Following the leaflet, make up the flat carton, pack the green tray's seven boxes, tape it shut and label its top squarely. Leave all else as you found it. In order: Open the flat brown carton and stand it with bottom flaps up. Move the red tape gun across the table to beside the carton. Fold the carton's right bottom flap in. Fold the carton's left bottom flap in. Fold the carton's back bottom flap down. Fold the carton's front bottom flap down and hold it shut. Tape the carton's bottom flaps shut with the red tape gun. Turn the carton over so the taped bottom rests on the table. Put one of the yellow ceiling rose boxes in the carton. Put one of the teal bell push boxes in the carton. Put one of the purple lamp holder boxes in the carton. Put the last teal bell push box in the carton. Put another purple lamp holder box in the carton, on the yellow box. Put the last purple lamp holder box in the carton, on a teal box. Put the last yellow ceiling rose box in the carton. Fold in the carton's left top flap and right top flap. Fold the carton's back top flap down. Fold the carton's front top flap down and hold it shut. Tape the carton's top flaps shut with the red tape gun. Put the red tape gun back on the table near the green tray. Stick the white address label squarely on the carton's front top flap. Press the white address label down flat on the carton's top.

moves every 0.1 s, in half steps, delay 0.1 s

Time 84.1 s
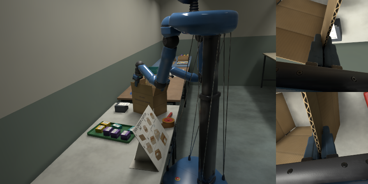C518 R546653717476594524566534433007e635623700 L487643734480593532431510428007e539617652

L500500500501500499538
hold
hold
hold
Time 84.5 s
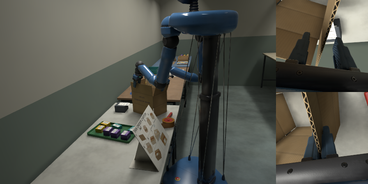C518 R546653717476594524566534433007e635623700 L487643734481593532431511428050e538617652

L500494500
L499468499
L499442501
L501438507499508501500
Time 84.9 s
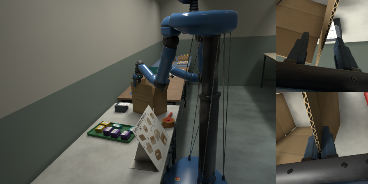C518 R546653717476594524566534433007e635623700 L487638734481593532431511428050e537616654

L503446514494518503500
L504468524489530506500
L504486535487542507500
L506498540486552509500
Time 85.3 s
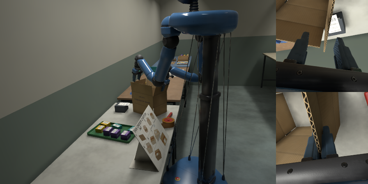C518 R546653717476594524566534433007e635623700 L488629738483594530420505441050e534612661

L506500542486556511500
L506502542486556511500
L506502542484556510500
L506502542484556510500
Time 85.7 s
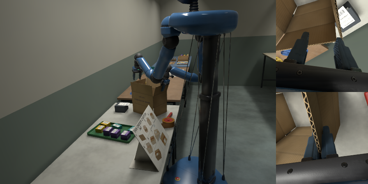C518 R546653717476594524566534433007e635623700 L489629747488596526402493479050e531606670

L507502541486556509500
L507502541486556509500
L504502538486556511500
L504506533486556511500
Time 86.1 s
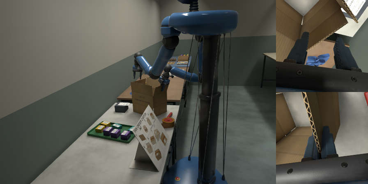C518 R546653717476594524566534433007e635623700 L491630756491598519404486523050e529599679

L504508524486556511500
L501512513486556511500
L499514504486552509500
L499510499492532506500
